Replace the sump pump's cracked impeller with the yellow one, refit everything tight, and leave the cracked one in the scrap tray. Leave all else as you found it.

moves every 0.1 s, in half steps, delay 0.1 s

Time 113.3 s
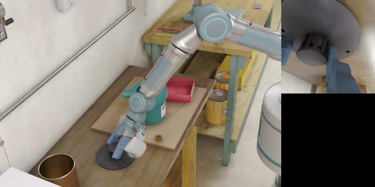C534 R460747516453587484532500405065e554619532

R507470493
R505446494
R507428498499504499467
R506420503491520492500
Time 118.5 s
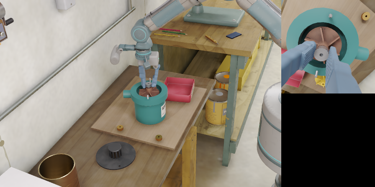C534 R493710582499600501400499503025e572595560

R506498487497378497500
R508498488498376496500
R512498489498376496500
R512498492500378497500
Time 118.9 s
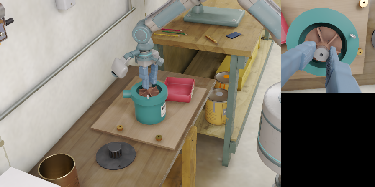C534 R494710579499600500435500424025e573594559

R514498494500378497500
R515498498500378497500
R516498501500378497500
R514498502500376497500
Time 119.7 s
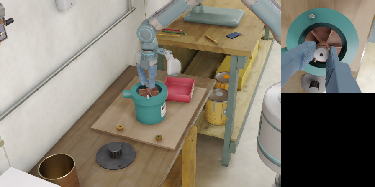C534 R499710581499600500592501460025e576592559

R503498511499378499500
R501498511499378499500
R498498511500376500500
R495498512500380500500
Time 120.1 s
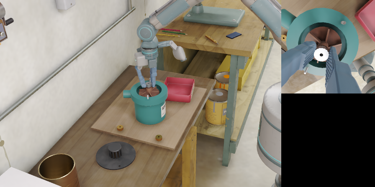C534 R499710583500600500593501536025e576592560

R493498507500398500500
R495498506500420500500
R497498503500454500500
hold
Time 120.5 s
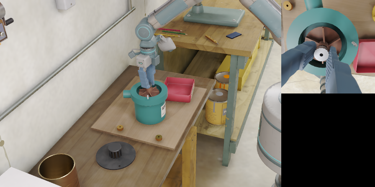C534 R498709585500600500550500587025e575593561

R501498499500498500500
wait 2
R504498501500502500510
R506498503500502500506
hold
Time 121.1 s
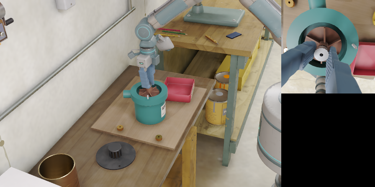C534 R498709585500600500548500588025e575593561

R506498503500504500500
R506496500500528500500
R508496497500560500500
R511496491501590499500
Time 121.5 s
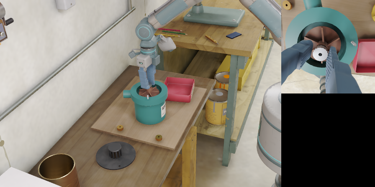C534 R498710585500600500559500581031e575593561

R511496488503610500500
R508498485501618501500
R506498484500620500500
R503498484500620500500
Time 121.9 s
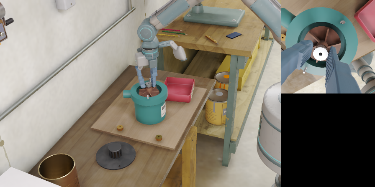C534 R500709582500600500599500516031e576592560

R499498486500620500500
R496498486500620500500
R492498488500622500500
R491498489500622500500
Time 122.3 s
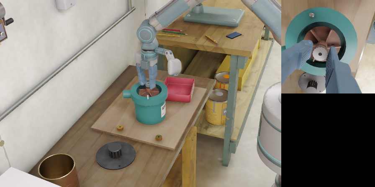C534 R499710579500600500568500427031e575592558

R488498492501620501500
R487498496501620501500
R487498499501620501500
R488496505500620500500
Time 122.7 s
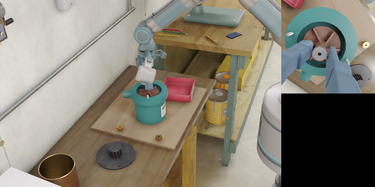C534 R496710578500600501499501400031e574593558

R489496506500620500500
R489498509501622501500
R492498512501620501500
R495498514501620501500
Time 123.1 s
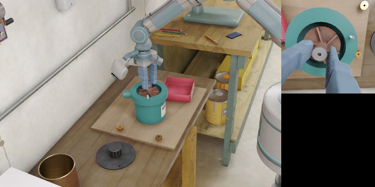C534 R493710579501600500423501437031e572595558

R498496514501618501500
R502498513501602501500
R505498510501578501469
R507498507501544501500
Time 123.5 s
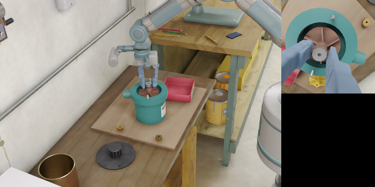C534 R493710582500600500401500515031e572596560

R507496501
hold
R503496500500494500500
R501496499501470499500
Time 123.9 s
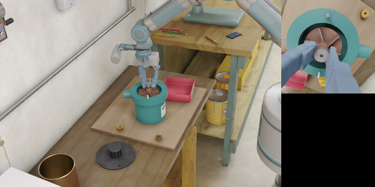C534 R493710582499600500402499521023e572596560

R501496496501442499500
R502496491499412499500
R504496490499390499500
R507496490499380499500
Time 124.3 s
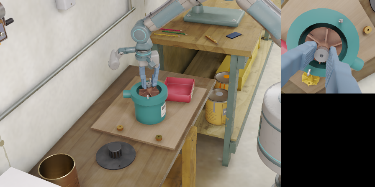C534 R494710581500600501407500464023e572595559

R509496490499378499500
R511494491499378499500
R511494494499378499500
R512494495499378499500
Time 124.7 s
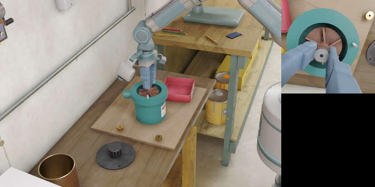C534 R495710579499600501457500410023e573594558

R513494498499378499500
R513494501500378497500
R511494502500378497500
R512494505500378497500
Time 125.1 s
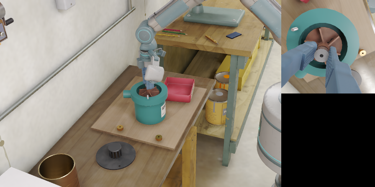C534 R498710579499600500541501409023e575592558

R510494507500378497500
R509494508500378497500
R506494508500378497500
R503494508500378497500
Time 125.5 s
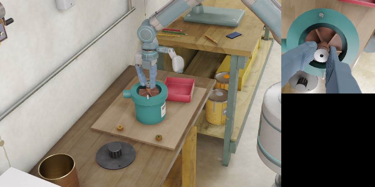C534 R499710581499600500596501472023e576592559

R502494510500378497500
R498492509500378497500
R498490509500382497500
R497488506500398497500
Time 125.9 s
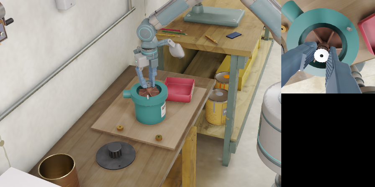C534 R498710584499600500577501564023e576592560

R497486503500420497500
R500486500500452500500
hold
hold
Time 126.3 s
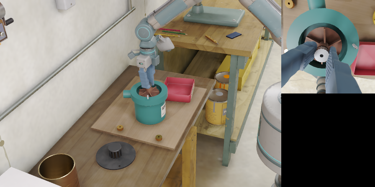C534 R497710585500600500548500588023e575593561

R504486498
R504486498500500500510
R504490501500500500507
R506494503
R506496503
R503502503500504497500
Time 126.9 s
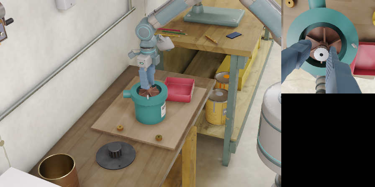C534 R498709585499600500548500588030e575593561

R504500501500528500500
R508498497500558500500
R514496491500590500500
R511496488501610499500
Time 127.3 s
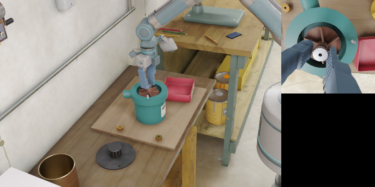C534 R499709584500600500570500571030e576592561

R508498485501618499500
R506498484500620500500
R503498484501622501500
R501498484501622501500
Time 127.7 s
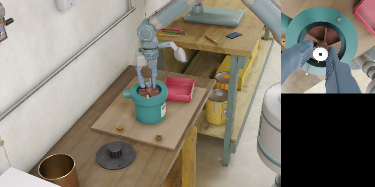C534 R500710582500600500600500494030e576591559

R496498486500620500500
R492498488500620500500
R490496491500620500500
R488496492500620500500
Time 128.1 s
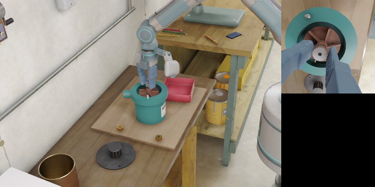C534 R498710579500600500560500420030e575592558

R487498496501620501500
R487498499501620501500
R487496502501622501500
R489496506501622501500
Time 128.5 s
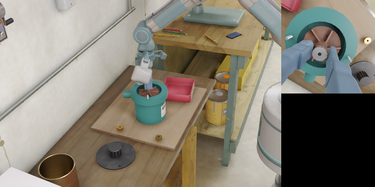C534 R496710578500600501488501401030e574594558

R491498510501620501500
R492498512501620501500
R495496514501620501500
R498496514501618501500
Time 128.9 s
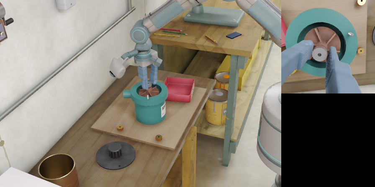C534 R493710580501600500411501455030e572596559

R502498513501602501500
R505498510501578501470
R507498507501544501500
hold
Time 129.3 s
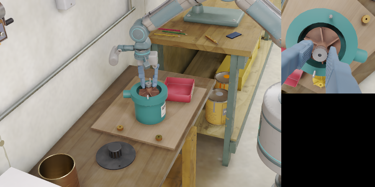C534 R493710582500600500401500515030e572596560

R504496501
R503496500500494500500
R503496497499470499500
R503496494499440499500
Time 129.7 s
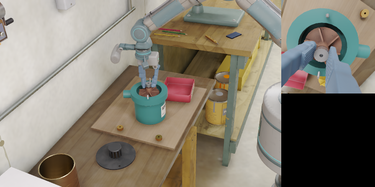C534 R493710582500600500402499519025e572595560

R504496490499410499500
R507496490499392499500
R508496488499382499500
R509496490499380499500
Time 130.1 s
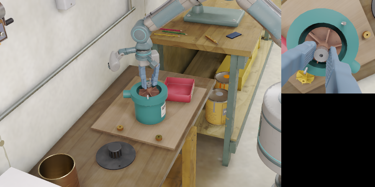C534 R493710580499600500407500464025e573595559

R512496492499380499500
R512496495499380499500
R514496496499380499500
R514496499499380499500
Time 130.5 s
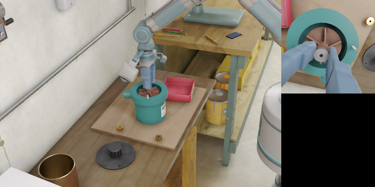C534 R495710579499600500467500405025e574593558

R513496501500378497500
R513496504500378497500
R512496505499380499500
R510496507499380499500
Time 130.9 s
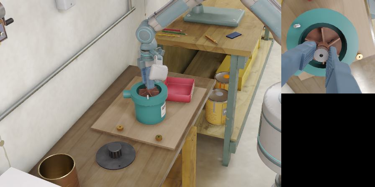C534 R498710580499600500560501420025e576592558

R508496510500380497500
R505496510500380497500
R503496508500380497500
R500496508500378497500
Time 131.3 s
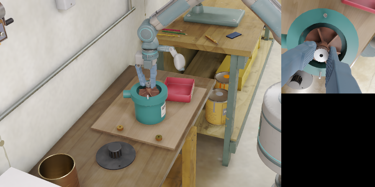C534 R499710582499600500599501483025e576592559

R498494509500378497500
R496492507500382497500
R496490504500400497500
R497488503500422500500
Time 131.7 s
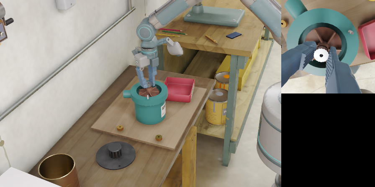C534 R498709584500600500570500571025e575593561

R500486500500454500500
hold
hold
hold
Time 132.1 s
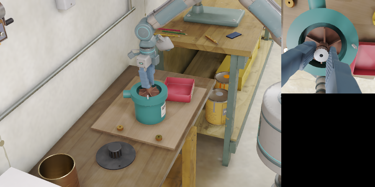C534 R498709585500600500548500588025e575593561

R506492500500500500510
R507494501500500500506
R507496501
R507496501500506500500
R510496501500530500500
R513496498500560500500
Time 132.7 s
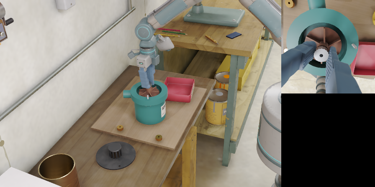C534 R498709585500600500550500587025e575593561

R515496492501590499500
R512496489503610500500
R508498485501620499500
R505498486500620500500
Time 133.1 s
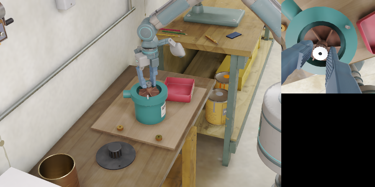C534 R500709583500600501596500526031e576592560

R502498486500620500500
R501498484501620501500
R496498486500622500500
R494498486500622500500
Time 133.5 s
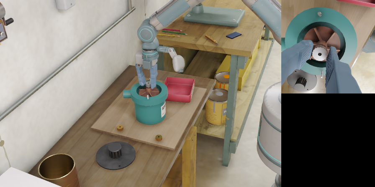C534 R499709579500600500582500443031e576591558

R490498491500620500500
R488496492501620501500
R487496496501620501500
R487498499501620501500
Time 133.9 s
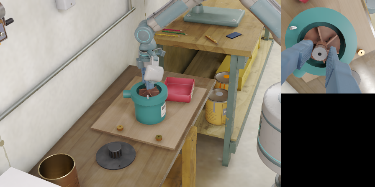C534 R497709578500600501510501400031e574593558

R486498504501620501500
R489498506501620501500
R491496510500620503500
R492496512500622503500
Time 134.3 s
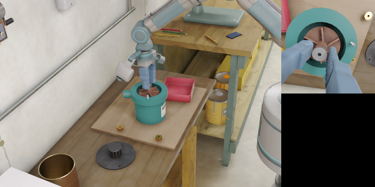C534 R494709579501600501439501421031e573595558

R495496514501622501500
R498498514501618501500
R502498513501600501500
R505498510500578500469
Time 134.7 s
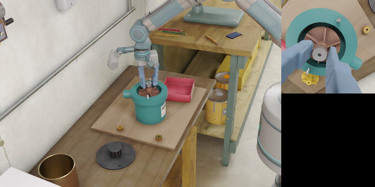C534 R493709582500600500400500502031e572596560

R506496505500544500500
R507496501500516500500
hold
R504496498500496500500
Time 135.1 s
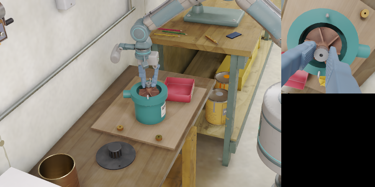C534 R493709582500600500402500522024e572595560

R503496497500472500500
R503496494499444499500
R504496490499416499500
R505496488499398499500
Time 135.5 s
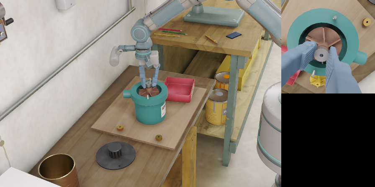C534 R493709582499600500400499495024e573595560

R508496488499388499500
R509496490499386499500
R511496491499388499500
R512496492499388499500
